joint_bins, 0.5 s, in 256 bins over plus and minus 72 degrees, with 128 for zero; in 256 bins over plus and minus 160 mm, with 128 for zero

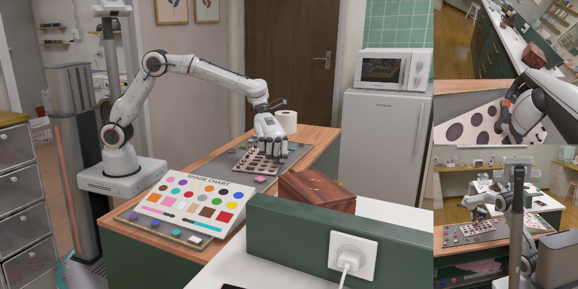R joints -19 29 83 -60 69 67, 737 108 18, 1 0 -100, 67 -75 1, 8, tips 25 46 154, 25 87 156, 9 64 89, -14 60 80, -31 60 72. Torso joints 330. Base. Camera 1099 -1121 535, -42 85 -33, 90 43 -4

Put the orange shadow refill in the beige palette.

128 129 128 128 128 129 24 127 122 129 127 134 130 128 128 128 128 127 129 128 128 128 128 128 128 128
